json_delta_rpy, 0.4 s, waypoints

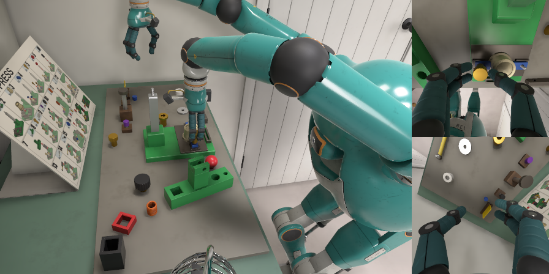R 613 -439 206, -1 0 -100, 77 63 -1, 51, tips 0 -35 145, 12 34 146, -12 34 146. L 485 -127 92, -1 -1 -100, -1 -100 1, 28, tips 0 23 145, 12 -22 146, -12 -22 146. Base. Camera 603 552 599, -17 -78 -61, -98 18 5

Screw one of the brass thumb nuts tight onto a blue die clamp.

{"right": {"position": {"x": 0.0, "y": -0.1, "z": -0.3}, "thumb": {"thumb_x": 0.0, "thumb_y": -0.1, "thumb_z": -0.2}, "index": {"index_x": 0.0, "index_y": -0.3, "index_z": -0.1}, "middle": {"middle_x": 0.0, "middle_y": 0.1, "middle_z": -0.1}}, "left": {"position": {"x": -0.9, "y": -1.2, "z": -0.4}, "rotation": {"roll": 0.6, "pitch": 0.4, "yaw": -6.1}, "grip": 0.17, "thumb": {"thumb_x": 0.0, "thumb_y": -0.7, "thumb_z": 0.2}, "index": {"index_x": 0.0, "index_y": 7.2, "index_z": 0.0}, "middle": {"middle_x": 0.0, "middle_y": 5.6, "middle_z": 0.0}}}
